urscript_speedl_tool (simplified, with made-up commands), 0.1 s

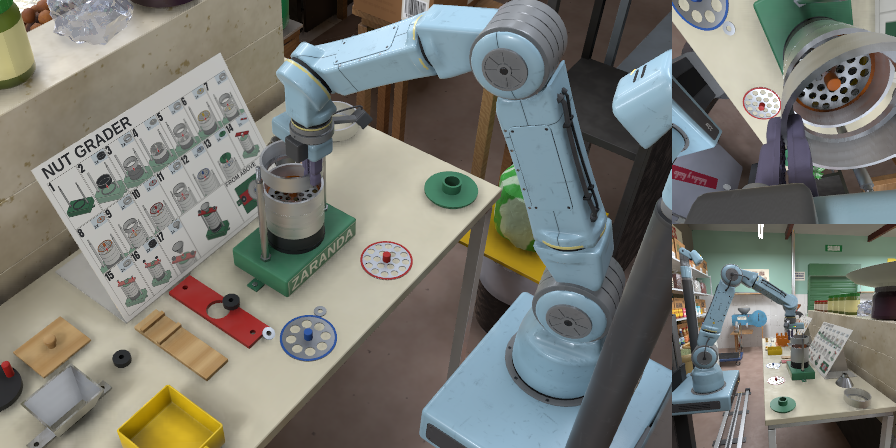R -38 877 1003, 0 100 -1, -68 0 74, 3. Base. Camera 1091, 0 70 71, 100 0 0

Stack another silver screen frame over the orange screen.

speedl(in_tool([-0.004, 0.004, 0.024, 0.00, 0.00, 0.00]), a=5)
rq_move(255)
set_base([0.000, 0.000, 0.00])
